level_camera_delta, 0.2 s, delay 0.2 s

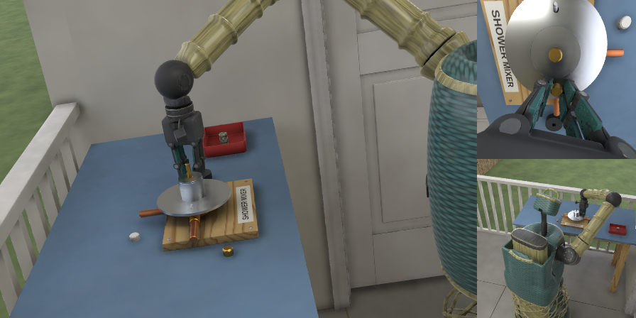R -201 616 1383, 0 100 0, -96 0 27, 22. Base. Camera 702, -6 39 92, 99 15 0

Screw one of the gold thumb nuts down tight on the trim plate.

R501501502500398500500 B500500500
